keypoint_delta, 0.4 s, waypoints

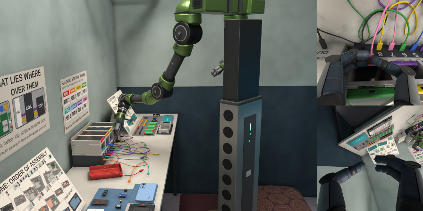R 406 343 2429, -73 68 9, -36 -26 -89, 19, tips 0 -19 130, 12 17 131, -12 18 130. L -284 650 1987, -21 98 -7, -11 -9 -99, 3, tips 0 10 128, 12 -10 131, -12 -10 131. Base. Camera 735, -1 23 97, 100 3 0

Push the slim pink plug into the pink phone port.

R498500500499499496502501504t500500500i500500500m500500499 L500499499498500506497499497t500484489i500513492m500513492 B500500500
